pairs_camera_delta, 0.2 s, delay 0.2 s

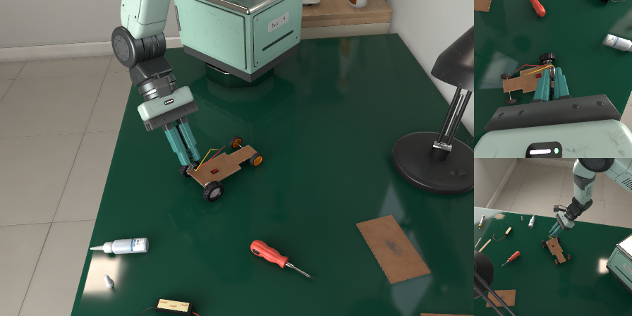R -91 -3 737, 38 91 17, -83 42 -37, 11. Camera 1347, -5 -71 -70

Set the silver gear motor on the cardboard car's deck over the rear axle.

position x=+12 y=+5 z=+3 rotation rx=-0.8 ry=-2.8 rz=-3.0 grip=-11
